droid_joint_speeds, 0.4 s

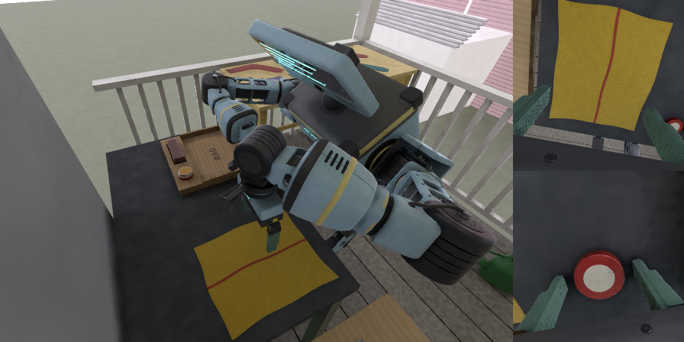R joints 133 23 -100 125 -87 80 -79, 369 -51 16, 0 0 -100, 0 -100 0, 78. L joints 154 42 -97 97 -66 101 -124, 503 221 225, 0 0 -100, 0 -100 0, 110. Torso joints 298. Base. Camera 664 524 706, -33 -66 -68, -90 44 1

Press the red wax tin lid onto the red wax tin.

[0.00, 0.00, 0.00, 0.00, 0.00, 0.00, 0.00, 0.59, 0.00, 0.00, 0.00, 0.00, 0.00, 0.00, 0.00, 0.00, 0.000, 0.000, 0.000, 0.000]
